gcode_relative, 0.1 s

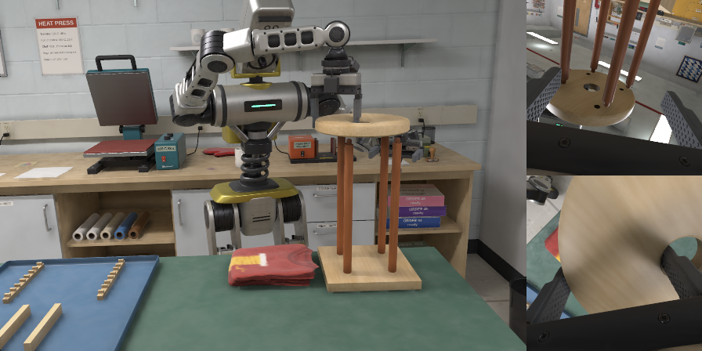R 427 89 380, 0 0 -100, 67 74 0, 91. L 357 294 267, 70 -71 -3, 71 70 0, 108. Base. Camera 1479 -404 553, -93 27 -25, 29 96 -3

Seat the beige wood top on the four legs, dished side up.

T1 G91 G1 X0.6 Y4.3 Z-0.7 A0.0 B0.0 C0.0 S81.1
T2 G91 G1 X-0.4 Y-0.2 Z-0.6
